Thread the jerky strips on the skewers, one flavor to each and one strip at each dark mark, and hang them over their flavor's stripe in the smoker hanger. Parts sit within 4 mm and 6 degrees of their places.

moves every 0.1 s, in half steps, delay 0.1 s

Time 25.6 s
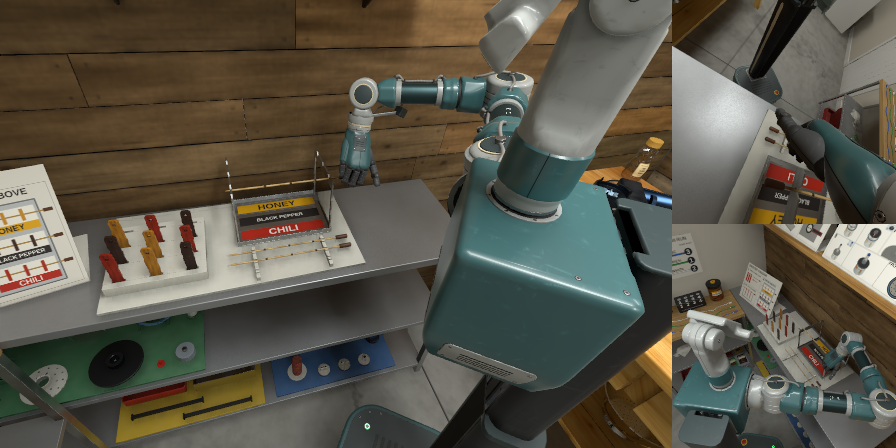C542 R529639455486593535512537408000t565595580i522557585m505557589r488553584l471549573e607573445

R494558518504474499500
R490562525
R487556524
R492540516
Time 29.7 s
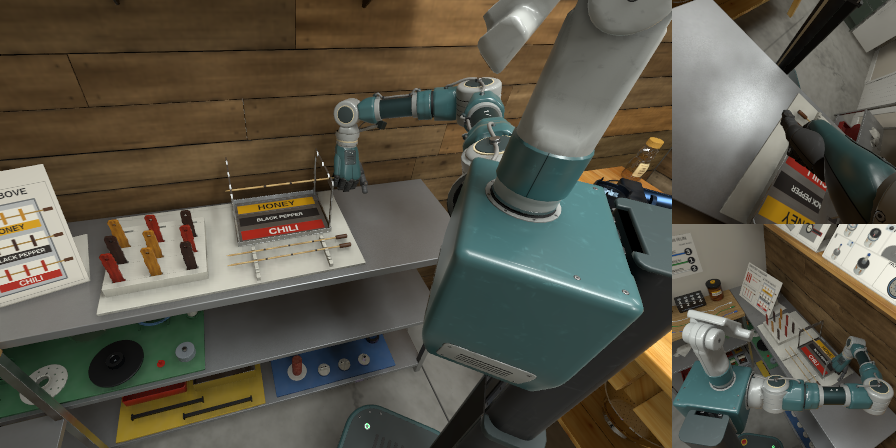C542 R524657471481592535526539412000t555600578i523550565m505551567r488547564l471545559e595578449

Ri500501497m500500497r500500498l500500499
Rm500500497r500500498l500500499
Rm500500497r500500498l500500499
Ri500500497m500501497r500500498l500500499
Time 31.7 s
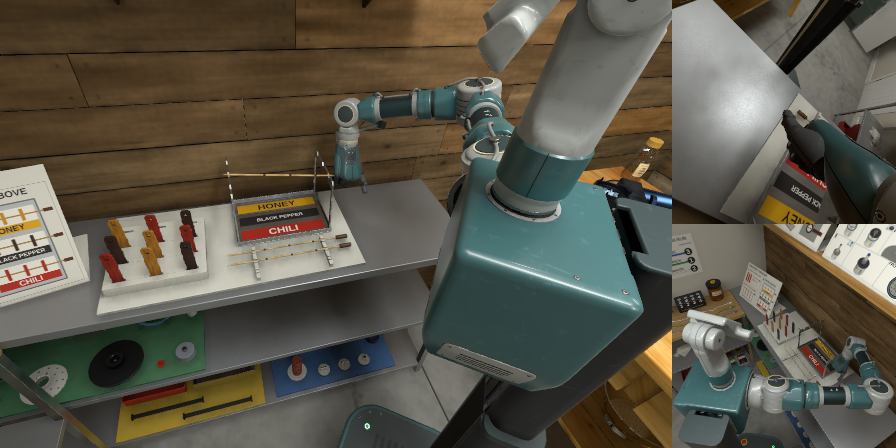C542 R524657471481592535526539412000t554600578i523547556m505546556r488545556l471545554e595578449

R501482496m500501497r500501498
R501478496r500501498l500500499
R503470495r500501498
R502464493r500501498
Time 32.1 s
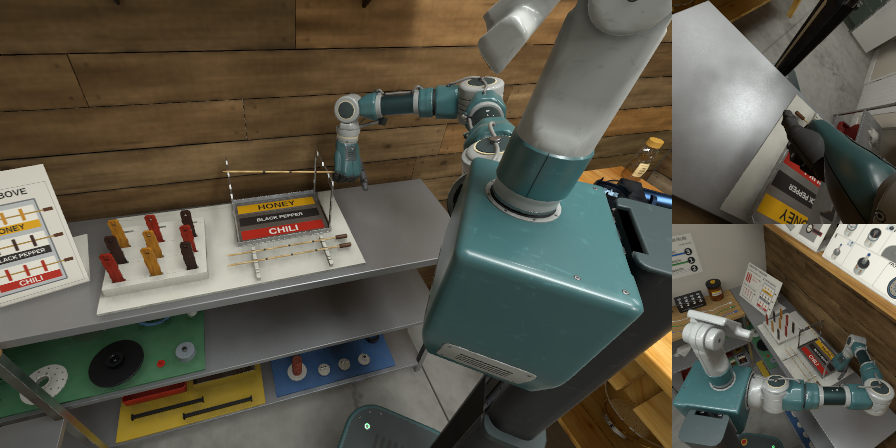C542 R524654471481592535526539412000t554600578i523547556m505545554r488544554l471545553e596578448

R502460493r500501498l500500499
R502464493r500501498
R502472493r499501498
R501484496r499501498l500500499
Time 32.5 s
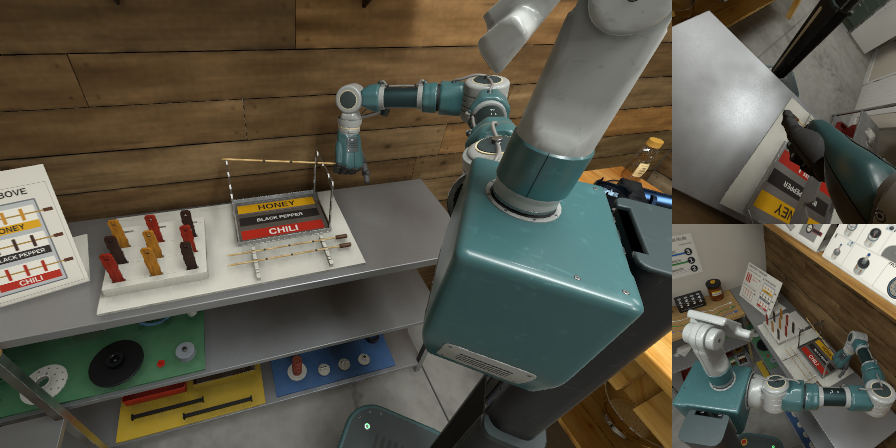C542 R524646470481592535526539412000t554600578i523547556m505545554r488544553l471545552e597576448

Rr500501498
R501496498r500501498
Rr500501498l500500499
Rr500501498
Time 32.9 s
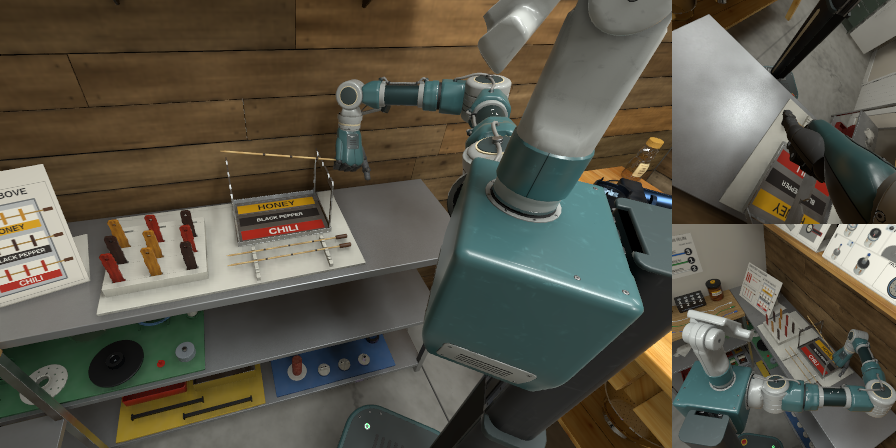C542 R524644470481592535526539412000t554600578i523547556m505545554r488543551l471545552e598576448

Rr500501498
R501500494r500501498l500500499
R500502482497500497500r500501498
R497504464492502492500r500501498
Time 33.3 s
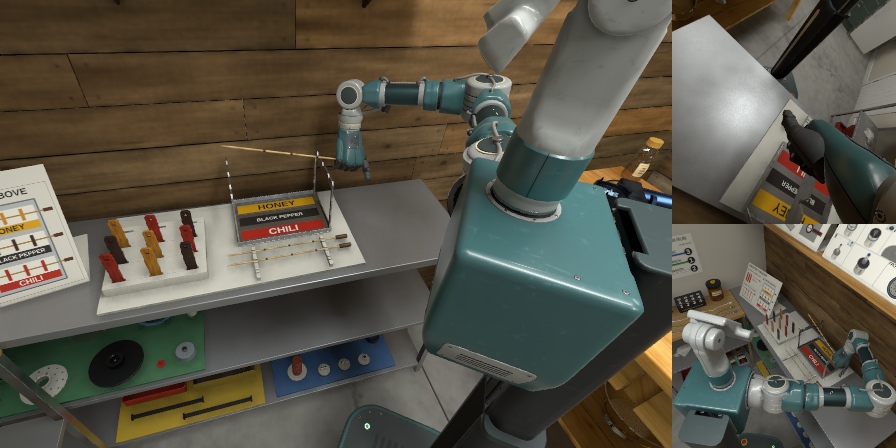C542 R524644470481592535526539412000t554600578i523547556m505545553r488543550l471544551e598576448

R492506434482506484500r500501498
R488506408474508479500r500501498l500500499
R485506386472514478500r500501498
R485506372474518479500
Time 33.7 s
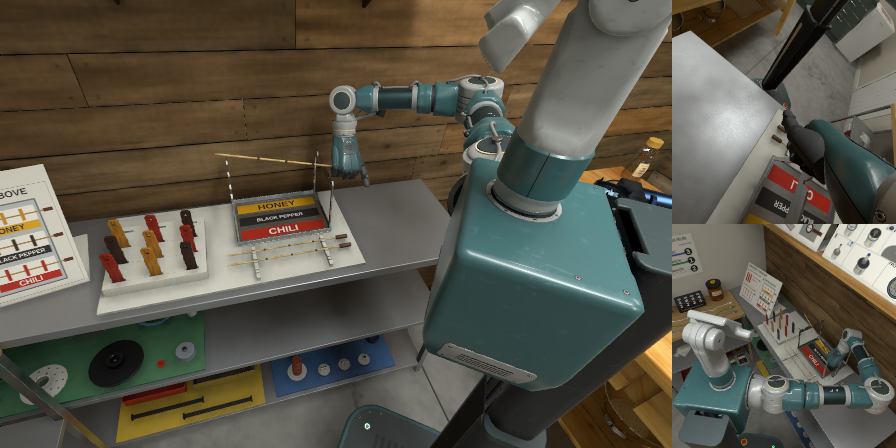C542 R523646457491597525526526407000t554600578i523547556m505545553r488542548l471544550e593578449

R484508358480524484500r500501498
R481508346483530490500l500500499e486504503
R476510331489536497500
R469510322494540499500
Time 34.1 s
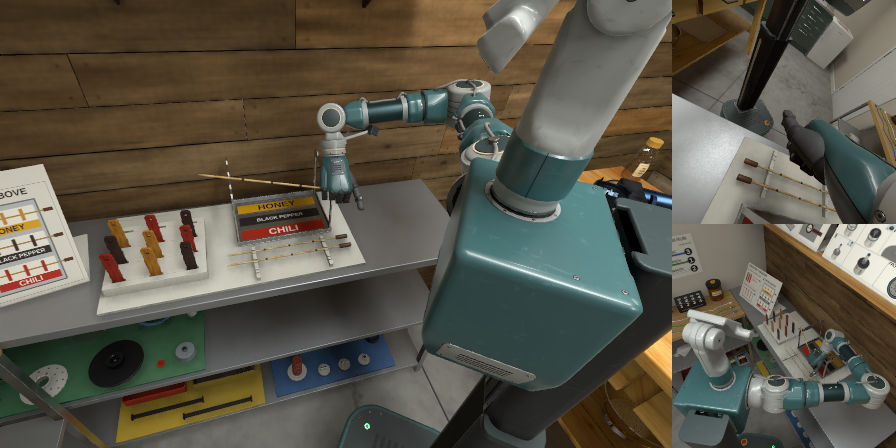C542 R520648429505599510513510401000t554600578i523547556m505545553r488542547l471544549e589580450

R462512318494542501500
R452510320494544501500l500501499
R440508321495544503500e407534498
R431508323495544503500
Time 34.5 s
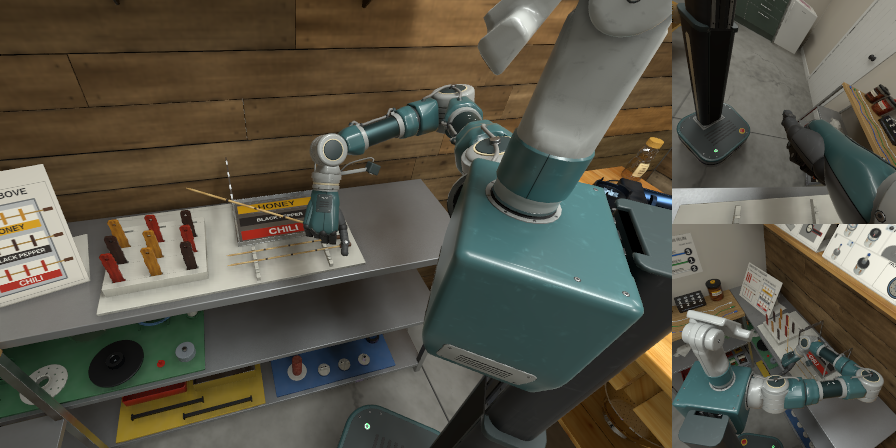C542 R512650393509600505484507401000t554600578i523547556m505545553r488542547l471543549e579585450

R421508328497544503500
R414508332497544503500
R404506334495544505500
R398506342495542505500
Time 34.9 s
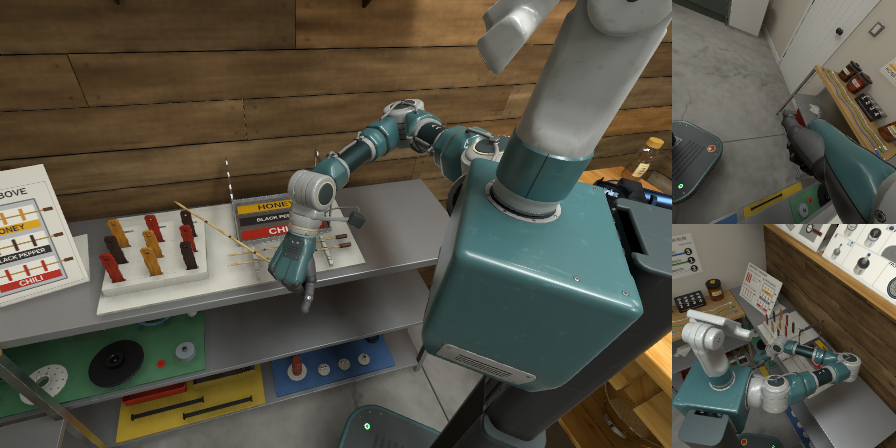C542 R496652359509600501455505411000t554600578i523547556m505545553r488542547l471543548e550594445

R393506355497540505500
R395510371497538505500e388546393
R408520401497532505500e420536408
R428530433499522504500
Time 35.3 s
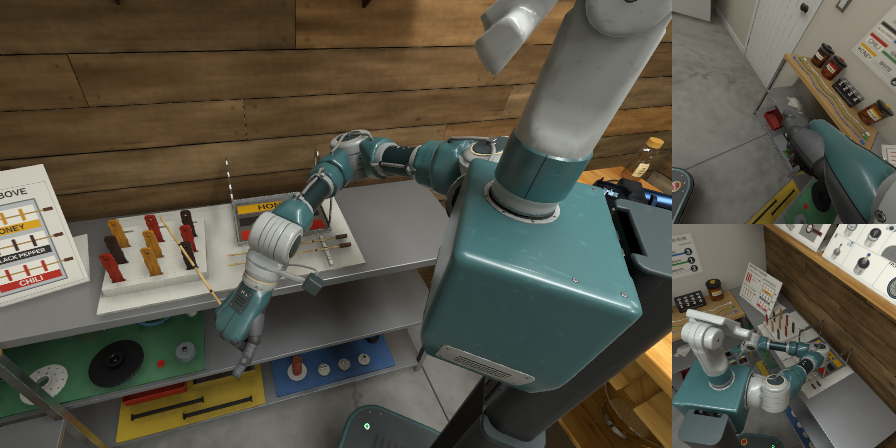C542 R475653329508600496432502426000t554600578i523547556m505545553r488542547l471543548e522606424

R450540465499512504500
R468544485499506504500
R481538496
R489526498
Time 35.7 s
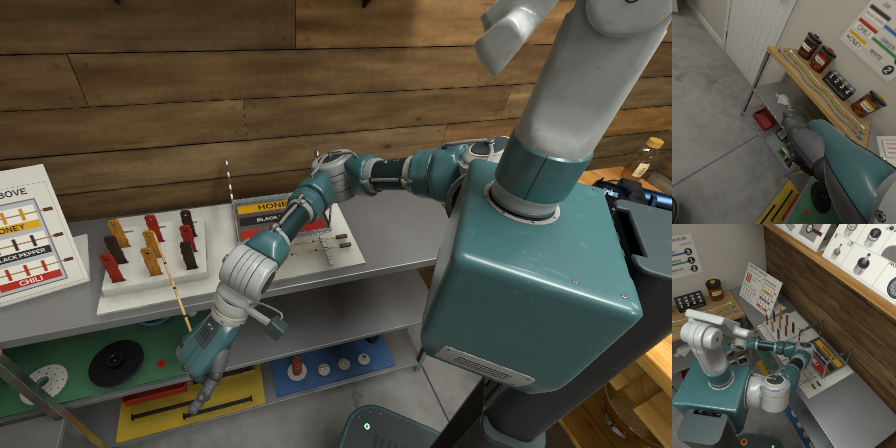C542 R464661320506600494425501434000t554600578i523547556m505545553r488542547l471543548e515611414

R495512497
hold
hold
hold
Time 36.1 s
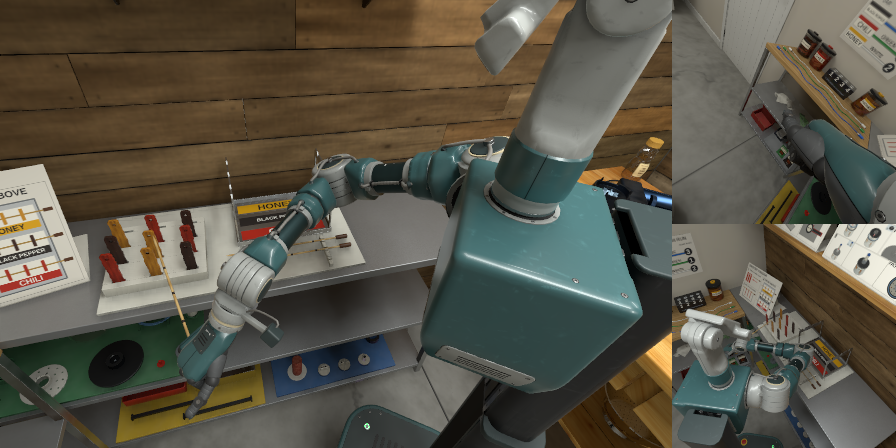C542 R463664320505600494425500434000t554600578i523547556m505545553r488542547l471543548e516613413

R501502498
R503506495500498498500
R502510493497496497500
R502514493495494495500
R501520494495494495500
